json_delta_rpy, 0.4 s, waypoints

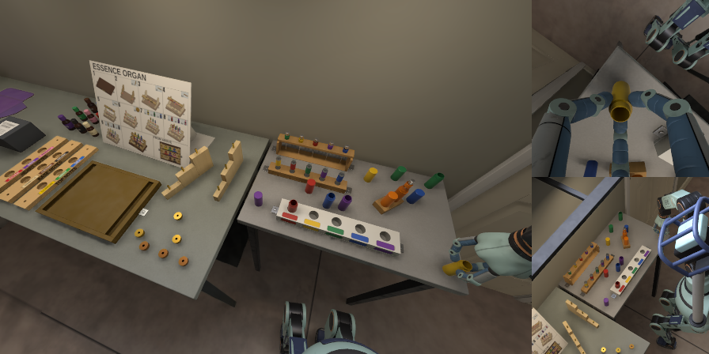R 245 -250 55, 0 0 -100, 0 100 0, 22, tips 0 -19 146, 17 10 146, -16 9 146. Base. Camera 49 222 592, 58 10 -81, 16 -99 0

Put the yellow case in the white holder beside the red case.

{"arm": {"position": {"x": 6.6, "y": 24.4, "z": 28.4}, "grip": 0.05, "thumb": {"thumb_x": 0.0, "thumb_y": 9.9, "thumb_z": -4.6}, "index": {"index_x": -12.9, "index_y": -7.4, "index_z": -7.0}, "middle": {"middle_x": 13.6, "middle_y": -7.6, "middle_z": -7.4}}, "base": {"forward": -0.1, "left": -0.1, "turn_left": 0.0}}
